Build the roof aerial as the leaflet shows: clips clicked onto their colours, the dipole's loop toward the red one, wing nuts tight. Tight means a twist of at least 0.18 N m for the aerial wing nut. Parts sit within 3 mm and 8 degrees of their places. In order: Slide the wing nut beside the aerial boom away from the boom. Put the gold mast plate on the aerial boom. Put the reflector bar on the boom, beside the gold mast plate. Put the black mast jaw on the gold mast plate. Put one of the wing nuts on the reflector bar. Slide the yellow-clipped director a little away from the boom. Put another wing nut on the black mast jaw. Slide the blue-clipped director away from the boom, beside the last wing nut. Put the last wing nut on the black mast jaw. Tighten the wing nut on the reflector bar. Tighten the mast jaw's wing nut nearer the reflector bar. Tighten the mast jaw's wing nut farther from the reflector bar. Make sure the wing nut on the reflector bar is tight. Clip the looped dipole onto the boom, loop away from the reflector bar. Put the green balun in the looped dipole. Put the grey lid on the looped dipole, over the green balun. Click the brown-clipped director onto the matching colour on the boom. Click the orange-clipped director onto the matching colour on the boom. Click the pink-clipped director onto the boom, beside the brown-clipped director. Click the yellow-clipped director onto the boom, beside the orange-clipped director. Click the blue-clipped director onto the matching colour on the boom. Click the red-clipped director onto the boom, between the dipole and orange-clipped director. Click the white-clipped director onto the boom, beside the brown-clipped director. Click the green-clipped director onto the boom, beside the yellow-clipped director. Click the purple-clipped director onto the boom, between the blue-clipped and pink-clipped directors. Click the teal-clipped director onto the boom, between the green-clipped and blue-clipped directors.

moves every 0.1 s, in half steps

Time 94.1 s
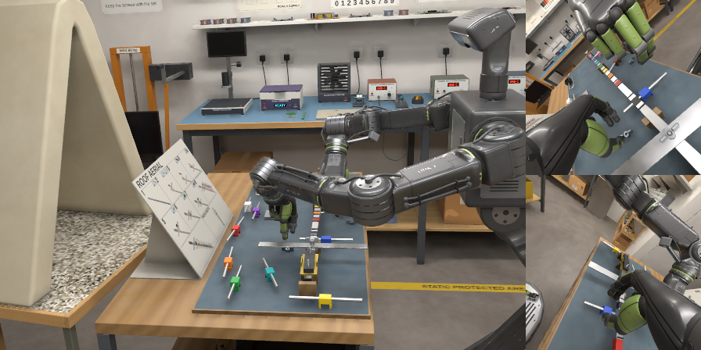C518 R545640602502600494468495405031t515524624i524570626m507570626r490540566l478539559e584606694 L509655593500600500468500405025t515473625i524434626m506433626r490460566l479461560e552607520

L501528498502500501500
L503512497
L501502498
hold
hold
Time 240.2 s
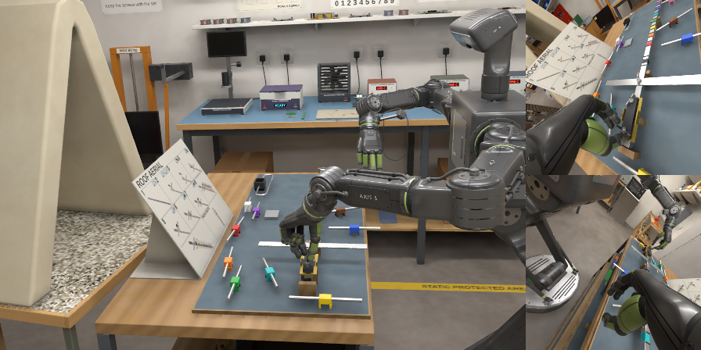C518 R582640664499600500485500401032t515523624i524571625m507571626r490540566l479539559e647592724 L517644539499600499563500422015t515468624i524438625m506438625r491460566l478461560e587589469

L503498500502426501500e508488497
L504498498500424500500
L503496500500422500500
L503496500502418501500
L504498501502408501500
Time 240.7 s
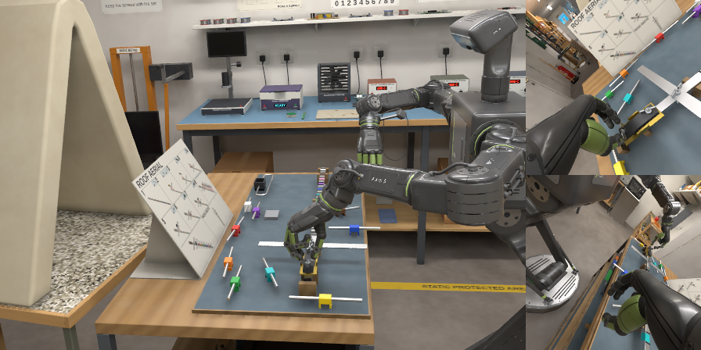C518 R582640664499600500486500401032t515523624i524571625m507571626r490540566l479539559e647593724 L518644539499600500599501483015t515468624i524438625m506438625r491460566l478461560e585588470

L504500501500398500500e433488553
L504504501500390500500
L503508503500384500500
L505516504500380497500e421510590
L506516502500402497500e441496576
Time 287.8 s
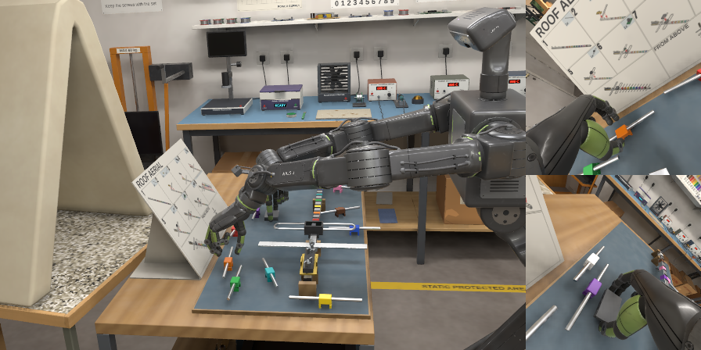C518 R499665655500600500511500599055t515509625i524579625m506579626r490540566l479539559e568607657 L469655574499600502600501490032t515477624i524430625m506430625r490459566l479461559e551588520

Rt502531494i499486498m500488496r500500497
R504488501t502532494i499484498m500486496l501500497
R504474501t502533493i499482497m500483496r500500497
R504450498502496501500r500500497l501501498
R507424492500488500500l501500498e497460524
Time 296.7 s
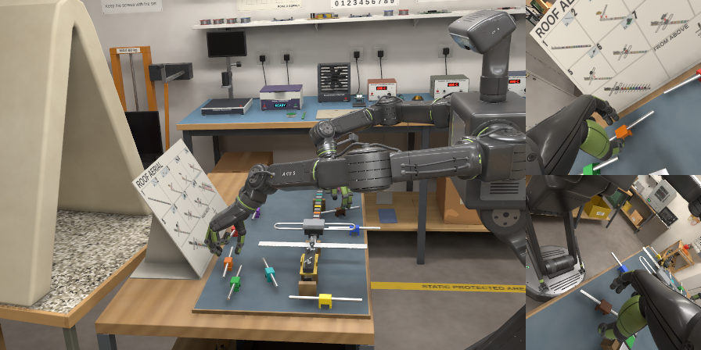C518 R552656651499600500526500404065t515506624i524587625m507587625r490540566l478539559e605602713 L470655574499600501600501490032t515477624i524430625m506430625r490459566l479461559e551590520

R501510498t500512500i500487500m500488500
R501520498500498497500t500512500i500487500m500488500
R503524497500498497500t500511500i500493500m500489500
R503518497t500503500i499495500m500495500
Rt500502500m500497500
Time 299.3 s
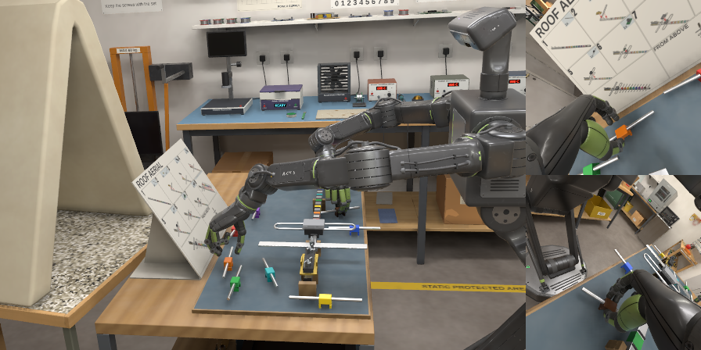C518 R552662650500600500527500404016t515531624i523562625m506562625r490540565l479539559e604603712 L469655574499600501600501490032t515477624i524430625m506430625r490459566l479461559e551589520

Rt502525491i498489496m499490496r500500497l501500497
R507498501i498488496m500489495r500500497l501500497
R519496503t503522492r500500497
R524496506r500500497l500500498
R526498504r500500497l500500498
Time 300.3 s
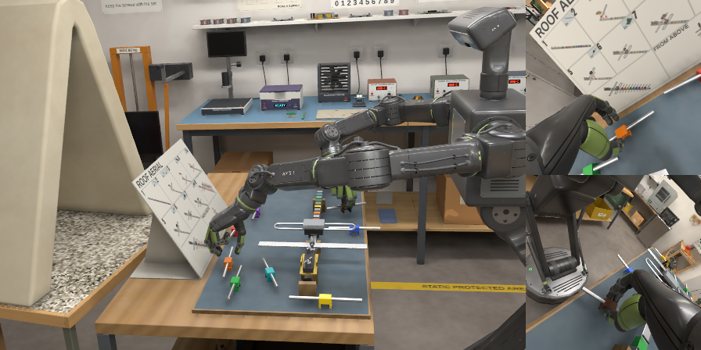C518 R557658652500600500527500404014t515532623i523561625m507562624r490541558l479540553e609602715 L469655574499600501600501490032t515477624i524430625m506430625r490459566l479461559e550589520

R497438527500508500500
R491436556500512500500e524470515
R486452589500516500500r499502499l500501500e532474518
R483470607500520500500e532486515
R482482615500520500500e529490512
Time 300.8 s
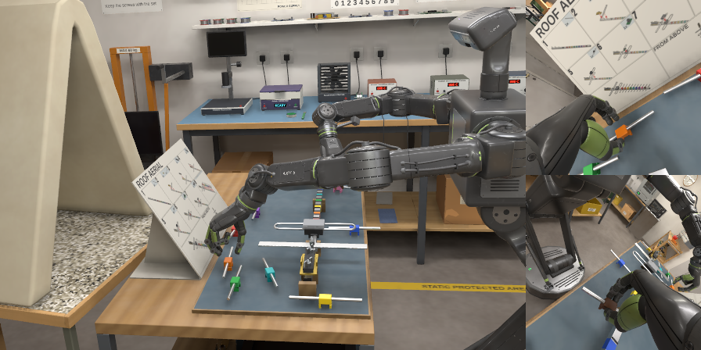C518 R553646673500600499513499401014t515532623i523561625m507562624r490543556l478542551e617596719 L470655574499600501600501490032t515477624i524430625m506430625r490459566l479461559e551589520

R481490616500520500500
R482496615501520498500
R482498615503520500500
R480500613503520500500
R481502606503520500500
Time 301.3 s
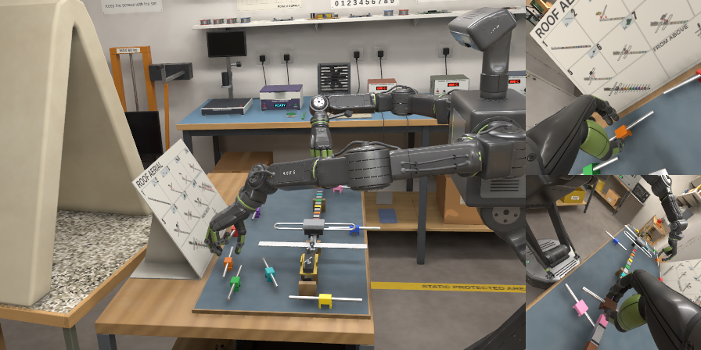C518 R548645703500600499495499400014t515532623i523561625m507562624r490543556l478542551e619596720 L470655574499600501600501490032t515477624i524430625m506430625r490459566l479461559e551589520

R483504595503516500500e470494489
R488506572503512500500
R493510542502506501500
R498510517502502501500
hold
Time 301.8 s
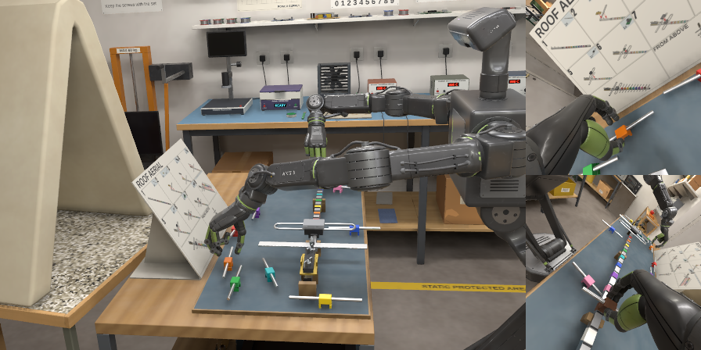C518 R545648720500600499486499401014t515532624i523561625m507562624r490543556l478542551e614596718 L469655574499600501600501490032t515477624i524430625m506430625r490459566l479461559e551589520

R501498498
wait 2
R503498497501500498500
R504498498500502494500
R505500497500502494500
R504504495
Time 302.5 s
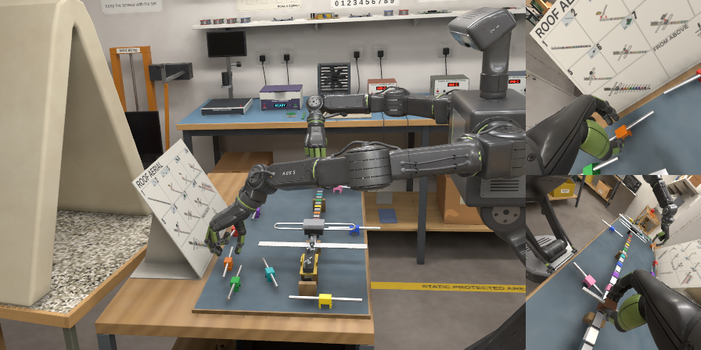C518 R546648720502600499485500401014t515532624i523561625m507562624r490543556l478542551e613596718 L469655574499600501600501490032t515477624i524430625m506430625r490459566l479461559e551589520

R503508497
R501508498
R501506498
R503506497
R503508497
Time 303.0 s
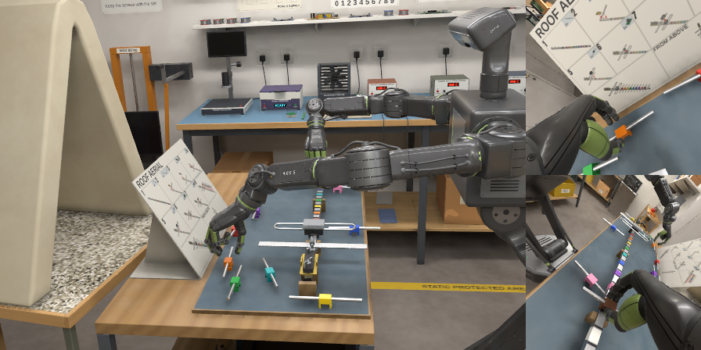C518 R546651720503600499485500401014t516532624i523561625m507562624r490543556l478542551e613597717 L470655574499600501600501490032t515477624i524430625m506430625r490459566l479461559e551589520

R503508497
R501508498
R501510498
R501514498
R501518498
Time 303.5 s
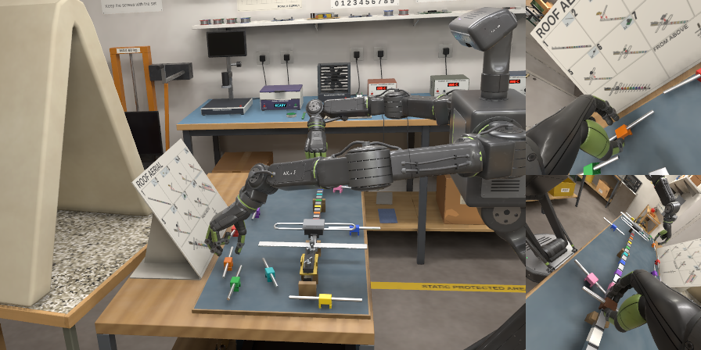C518 R546652720502600499485500401014t516532623i523561625m507561624r490543556l478542551e612598717 L470655574499600501600501490032t515477624i524430625m506430625r490459566l479461559e550589520

R501522498
R503524500
R500498500500500500500
R502496501501500498500
hold
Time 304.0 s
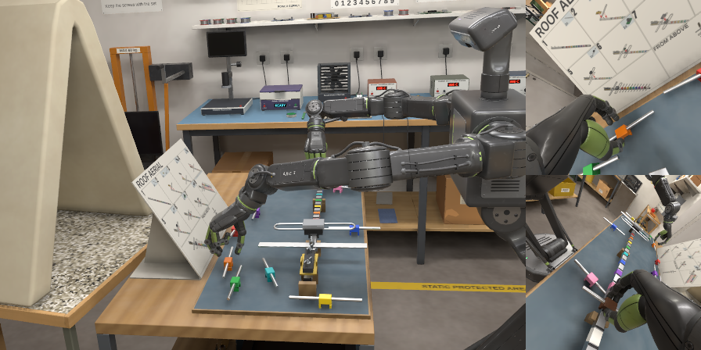C518 R545653720502600499485500401014t516532624i523561625m507561624r490543556l478542551e612598717 L469655574499600501600501490032t515477624i524430625m506430625r490459566l479461559e550589520

hold
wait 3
R503498500
hold
hold
R503496500t500512496i499494498m499495498 L501510498500498500500
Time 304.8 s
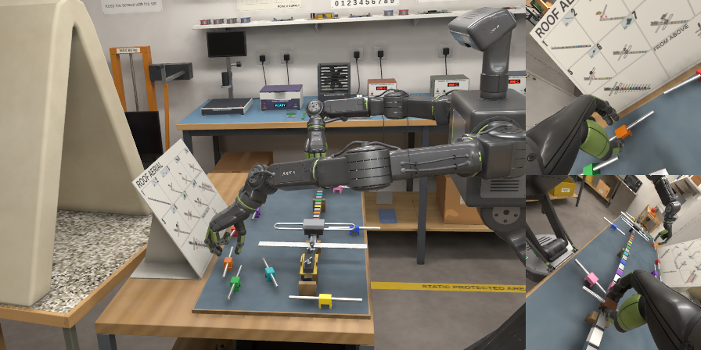C518 R546653720502600499485500401014t516532624i523561625m507561624r490543556l478542551e613598717 L470655574499600501600501490032t515477624i524430625m506430625r490459566l479461559e551589520

Rt500499500i500499500m500499500 L500522497500494500500
R501496498t500498500i500502500m500502500 L503526497
R501492498t500496500i500504500m500504500 L503522497
R503480500t500497500
R503468497m500502500 L501502498500500500500
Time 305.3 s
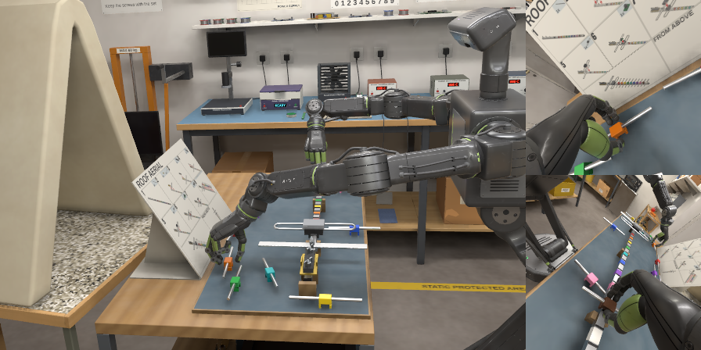C518 R546651720502600500485500401022t516528624i523565625m507565624r490543556l478542551e613597718 L469661574499600501600501493032t515477624i524430625m506430625r490459566l479461559e550592521

R501464496i500501500
R501468496t500499500i500502500m500501500r500498504l501498503
R503478497m500502501l500499503
Rt499499501i501502500r500498507l500499504
Rt499499501m499502501r500500504
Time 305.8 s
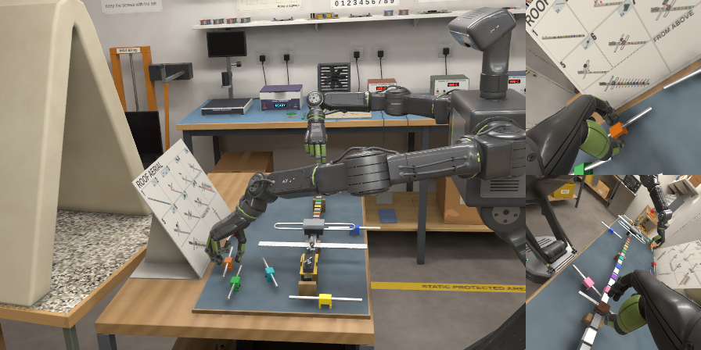C518 R546645720502600500485500401026t516526624i523568625m507567625r490541560l478541554e613595718 L469661574499600501600501493032t515477624i524430625m506430625r490459566l479461559e550592521

Rr500500504l501498504
hold
Rr500500502l501499503
Rr500500502
R501498496 L501498496
Rr500499501
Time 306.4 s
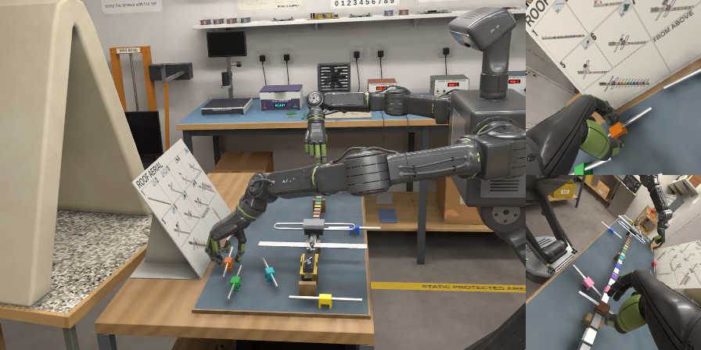C518 R546645720502600500485500401028t515526625i524568625m506568625r490541566l479539559e613595718 L469661574499600501600501493032t515477624i524430625m506430625r490459566l479461559e550592521

hold
R503496497
hold
Rt500498500i500502500m500502500 Lt500495500i500505500m500505500
hold
Li500505500m500505500
Lt500496500i500506500m500505500
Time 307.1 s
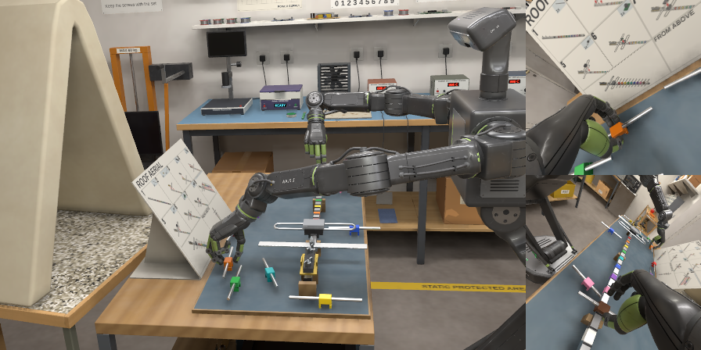C518 R546645720502600500485500401031t515524625i524570625m506570625r490540566l479539559e613595718 L469661573499600501600501493023t515472624i524435626m506435625r490459566l479461559e550592521

Li500505500m500505500
Lt500496500i500506500m500505500
Lt501500500i500501500m500501500
Lt501490497i499505498m500504498r500500499l500500499
Lt502481494i498509497m500508496r500500497l500500497
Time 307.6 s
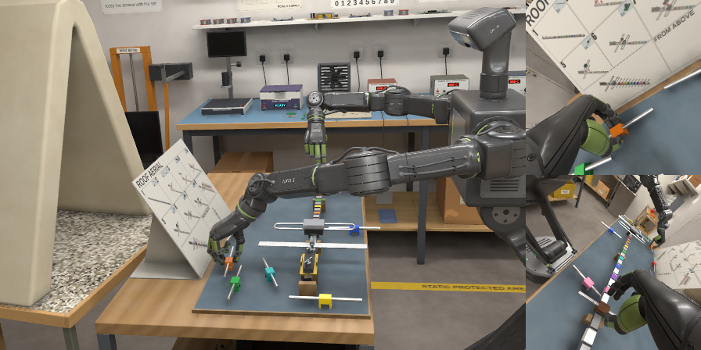C518 R546645720502600500485500401032t515524625i524570625m506570625r490540566l479539559e613595718 L469661573499600501600501493017t515471624i524439626m506439625r490459566l479461559e550592521

Lt502475490i498512495m500511494
R508498491500502500500 L503488497t502476491r500500497
R516498479500508500500 L503472497t502476491i498514495m499512495r500500497l501499498
R529498464502516501500 L510448506500508500500l501499498
R545502443500526503500 L525426517500522500500r500500497l501499498
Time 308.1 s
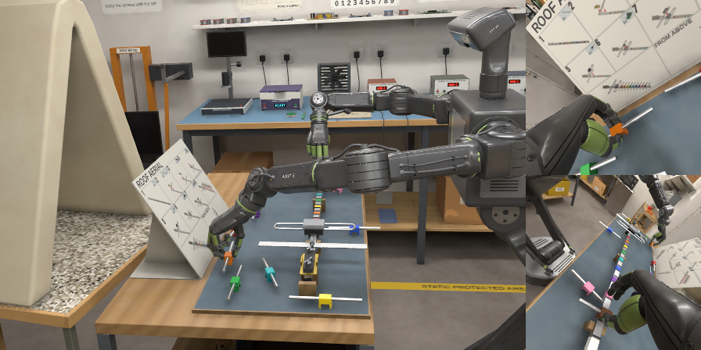C518 R549645716502600500479501402032t515524625i524570625m506570625r490540566l479539559e621595721 L470655574500600501600501491014t515469624i524440625m506439625r490459561l479460555e551589520

R550516437500530503500 L548426537500540500500i498513495l500500498e508458475
R543536445500530503500e573494514 L570442559500556500500r500499497l500500498
R529546464499522502500 L587464574500564500500
R512540484499510502500 L590478582501568498500r500499498l500499498
R502528494 L593492582500568497500
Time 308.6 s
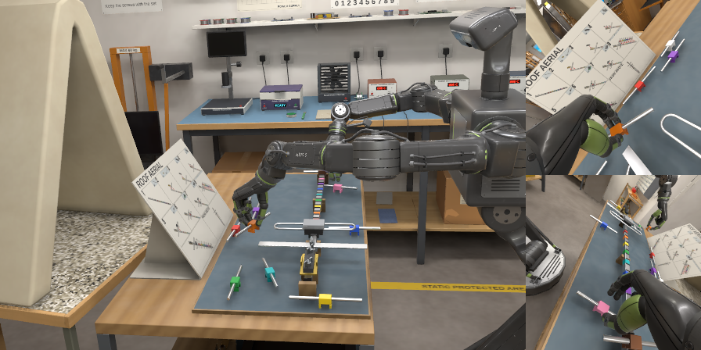C518 R558655705501600500459500409032t515524625i524570625m506570625r490540566l479539559e637595724 L489642591499600501582501443014t515469624i524440625m506439625r490458558l479459552e552582514

R500510497 L595496583501568498500r500499498
L597498583501570498500
L597500583501570498500
L596500582501568498500
Re497498500 L596504582501568498500e488522556
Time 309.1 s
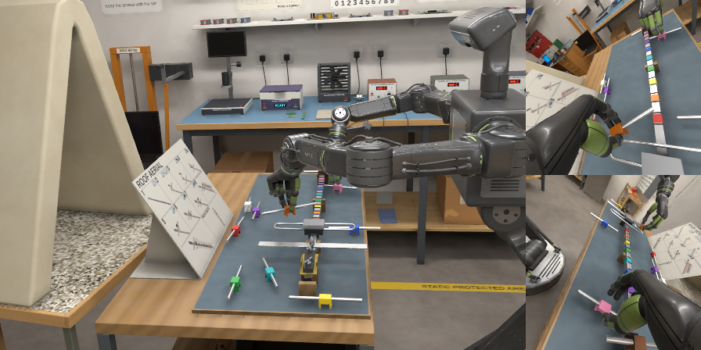C518 R557656705500600500459500409032t515524625i524570625m506570625r490540566l479539559e637595724 L512642611500600501537501407014t515469624i524440625m506439625r490458556l478459551e550587520

L590506579500564500500
L580510570500556500500
L561516551501542498500
L536522526501524498500
L515518508500510500500
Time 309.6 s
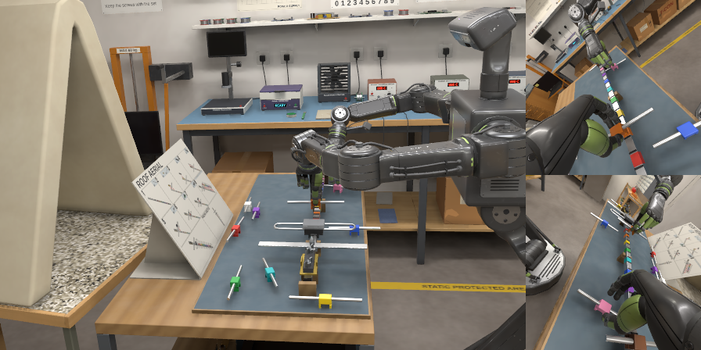C518 R557656705500600500459500409032t515524625i524570625m506570625r490540566l479539559e637595724 L532646630500600500486500401014t515469624i524440625m506439625r490458556l478459551e549593534

L506508500
hold
hold
hold
hold
L500498497503500500500
